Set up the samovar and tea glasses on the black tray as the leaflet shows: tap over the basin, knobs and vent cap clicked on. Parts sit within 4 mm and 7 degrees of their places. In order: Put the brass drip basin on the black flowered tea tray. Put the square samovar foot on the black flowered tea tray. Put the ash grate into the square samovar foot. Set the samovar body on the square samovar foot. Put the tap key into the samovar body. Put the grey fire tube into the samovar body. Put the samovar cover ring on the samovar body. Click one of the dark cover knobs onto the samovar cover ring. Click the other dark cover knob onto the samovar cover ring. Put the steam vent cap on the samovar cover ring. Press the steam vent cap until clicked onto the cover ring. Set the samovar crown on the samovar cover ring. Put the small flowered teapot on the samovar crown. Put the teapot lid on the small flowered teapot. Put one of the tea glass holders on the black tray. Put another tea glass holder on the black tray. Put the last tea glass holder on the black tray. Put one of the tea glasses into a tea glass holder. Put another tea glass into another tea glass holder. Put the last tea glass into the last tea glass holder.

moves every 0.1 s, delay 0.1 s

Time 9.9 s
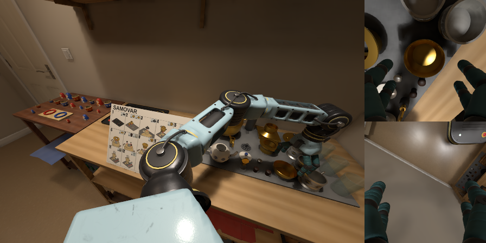C536 R594562124500600500479500598112t519434631i519566631m481566631r481434631e519516113 L616609328499600500520500402093t519555631i519445631m481445631r481555631e540548334 E578536

hold
hold
hold
L499495500500506500500e501495498
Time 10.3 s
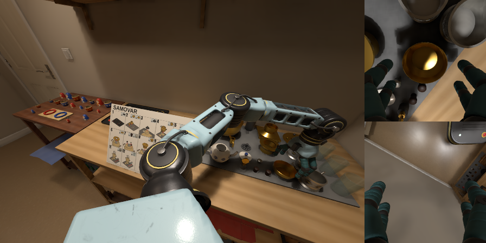C536 R594562124500600500479500598112t519434631i519566631m481566631r481434631e519516113 L616612328500600500519500402093t519555631i519445631m481445631r481555631e540550334 E578536

L500490499500512500500
L500490499500518500500
L499495499500520500500
L498503501500520500500
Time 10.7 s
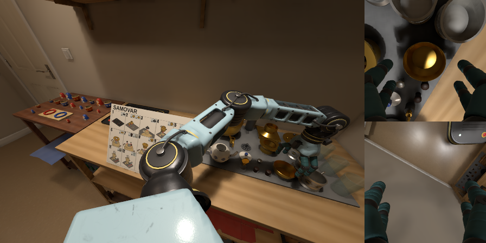C536 R594562124500600500479500598112t519434631i519566631m481566631r481434631e519516113 L616609328500600500505500400093t519555631i519445631m481445631r481555631e540548334 E578536

L498508501500519500500
L498508501500513500500
hold
hold
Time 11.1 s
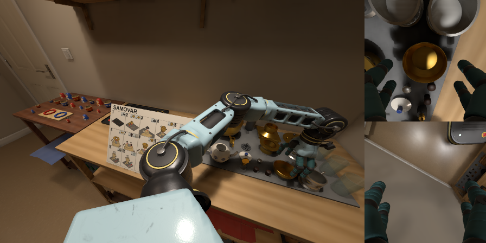C536 R594562124500600500479500598112t519434631i519566631m481566631r481434631e519516113 L616611328500600500485500401093t519555631i519445631m481445631r481555631e540549334 E578536

hold
hold
L499507501
L499515501
L499522501
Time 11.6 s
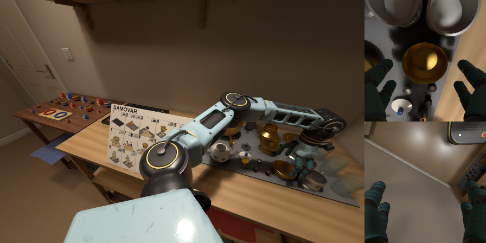C536 R594562124500600500479500598112t519434631i519566631m481566631r481434631e519516113 L616613328500600500485500401093t519555631i519445631m481445631r481555631e540549334 E578536

L499525500
L499523500
L498519500
L498512501
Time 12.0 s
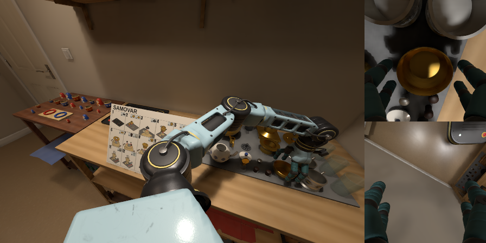C536 R594562124500600500479500598112t519434631i519566631m481566631r481434631e519516113 L616621328500600500485500401093t519555631i519445631m481445631r481555631e541553334 E578536

hold
hold
L499500500t500494500i500505500m500505500r500495500
Lt500488500i500511500m500511500r500489500
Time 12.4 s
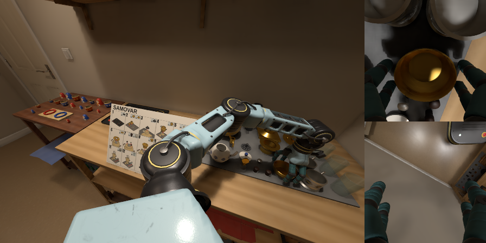C536 R594562124500600500479500598112t519434631i519566631m481566631r481434631e519516113 L616623328500600500485500401093t519555631i519445631m481445631r481555631e541554334 E578536

Li500511500m500511500r500489500
Lt500489500i500511500m500511500r500489500
Lt500500499i500503500m500503500r500501500
Lt500494500i500509500m500508500r500492500
Lt500488499i500519499m500518499r500482499
Lt500482499i500527498m500525498r500473497
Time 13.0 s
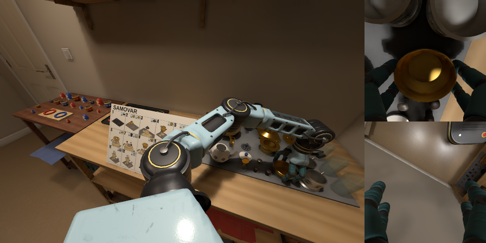C536 R594562124500600500479500598112t519434631i519566631m481566631r481434631e519516113 L616623328500600500485500401074t519544631i519455631m481456631r481545631e541554334 E578536

L499497500
L499491500
L499483500
L499477500
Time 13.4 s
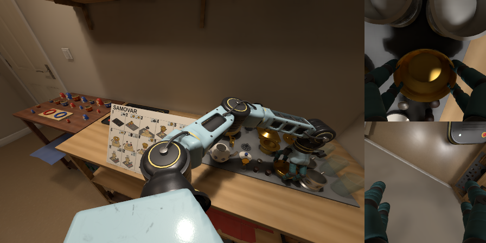C536 R594562124500600500479500598112t519434631i519566631m481566631r481434631e519516113 L616622328500600500485500401071t519543631i519455631m481457631r481543631e540554334 E578536

L499475500
L499481500
hold
hold
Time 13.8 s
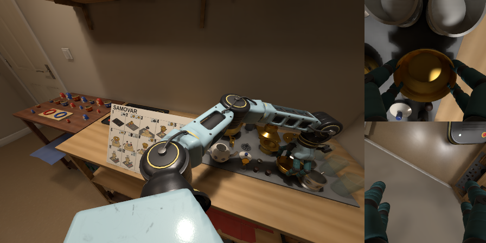C536 R594562124500600500479500598112t519434631i519566631m481566631r481434631e519516113 L616615328500600500485500401071t519543631i519455631m481457631r481543631e540551334 E578536

hold
hold
R498498500
R498495500e501495500 Le502495498
R499490500e502490500 L499500500e502492498
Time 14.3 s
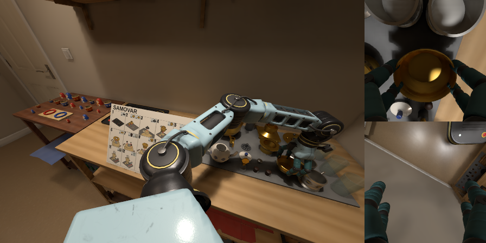C536 R594562124500600500479500598112t519434631i519566631m481566631r481434631e519516113 L616615328500600500485500401071t519543631i519455631m481457631r481543631e540551334 E578536

R499484500e502484500 Le502489498
R499481500e502481500 Le503489498
R498478500e501478500 Le503488498
R498479501e501478500 L498499500e502488498
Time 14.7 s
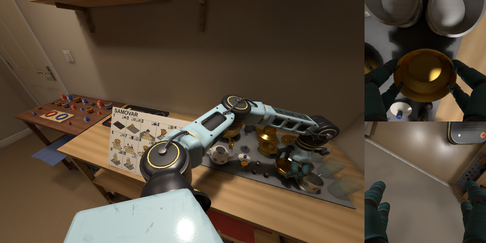C536 R594562124500600500479500598112t519434631i519566631m481566631r481434631e519517113 L616620328500600500485500401071t519543631i519456631m481457631r481543631e540553334 E578536

R498480501e502480500 Le502489498
R499484500e502484500 Le502491498
R499489500e502490500
hold
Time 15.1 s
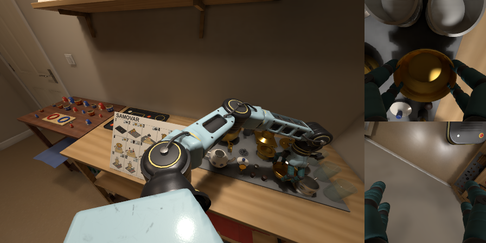C536 R594562124500600500479500598112t519434631i519566631m481566631r481434631e519517113 L616626328500600500485500401071t519543631i519456631m481457631r481543631e541555333 E578536

L499498500
hold
hold
hold
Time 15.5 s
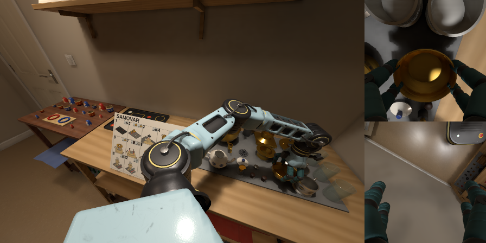C536 R594562124500600500479500598112t519434631i519566631m481566631r481434631e519516113 L616627328500600500485500401071t519543631i519456631m481457631r481543631e541555333 E578536

hold
L499487501
L498474502
L495457505501499500500
L491447509500498500500
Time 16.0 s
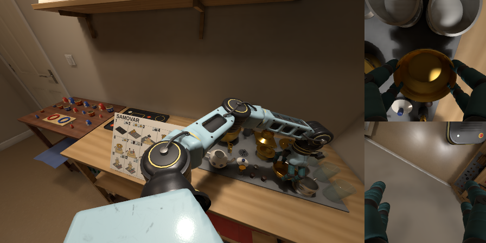C536 R594562124500600500479500598112t519434631i519566631m481566631r481434631e519516113 L616623328500600500485500401071t519543631i519456631m481457631r481543631e540554334 E578536

L485441515500497500500
L480441523500496500500
L473446532500494500500
L468452539500494501500
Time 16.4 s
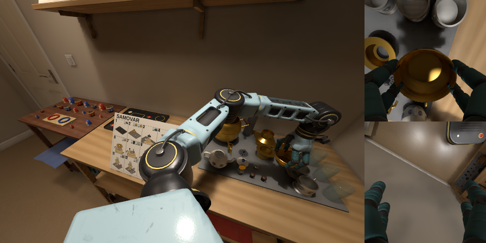C536 R594562124500600500479500598112t519434631i519566631m481566631r481434631e519516113 L612605333501600500488500401071t519543631i519456631m481457631r481543631e535547338 E578536

L462461544500493501500
L459468547500493501500
L455474547500492500500
L452477546500492500500
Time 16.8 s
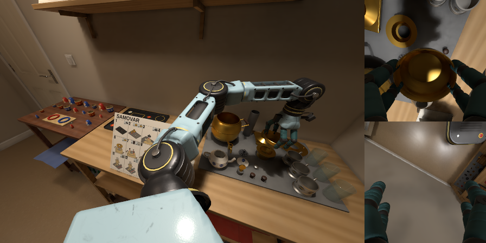C536 R594562124500600500479500598112t519434631i519566631m481566631r481434631e519517113 L601591347501600500495500400071t519543631i519456631m481457631r481543631e524543344 E578536

L447480543500492501500
L444481539500493501500
L440483534500493501500
L438485530500493501500
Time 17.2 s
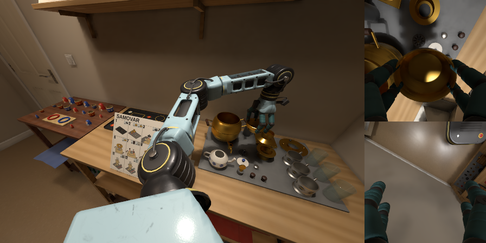C536 R594562124500600500479500598112t519434631i519566631m481566631r481434631e519516112 L586584360501600500503500400071t519543631i519455631m481457631r481543631e509544350 E578536

L435488525500493501500
L436489520500494501500
L445492514500495501500
L458495509500496501500
